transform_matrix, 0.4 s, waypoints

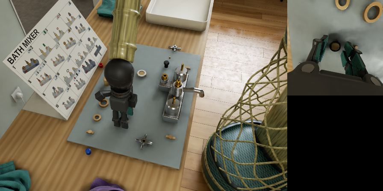R 764 -50 39, 0 0 -100, -53 -85 0, 48. Camera 845 462 797, -18 -60 -78, -96 29 0
matrix: 0.850 -0.527 0.002 0.764 -0.527 -0.850 -0.003 -0.050 0.003 0.002 -1.000 0.039; gripper: 0.048

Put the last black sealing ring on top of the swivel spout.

matrix: 0.850 -0.527 0.002 0.764 -0.527 -0.850 -0.003 -0.050 0.003 0.001 -1.000 0.039; gripper: 0.000
